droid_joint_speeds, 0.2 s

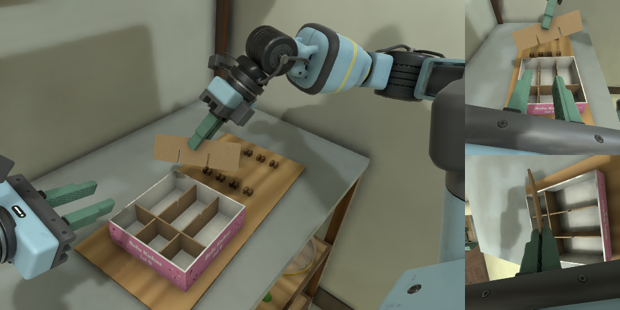R joints 88 25 -68 98 -106 64 59, 527 25 202, 21 61 -76, 20 -79 -58, 2. L joints 50 59 -30 101 125 -59 99, 491 234 221, 21 -92 -34, -96 -12 -26, 28. Torso joints 461. Base. Camera 140 345 559, 54 -58 -61, -70 -71 6

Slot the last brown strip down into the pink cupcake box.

[0.14, -0.18, -0.32, 0.13, -0.68, 0.25, 0.42, 1.00, -0.06, 0.19, -0.05, -0.07, 0.12, -0.12, 0.40, 0.74, 0.000, 0.000, 0.000, 0.00]
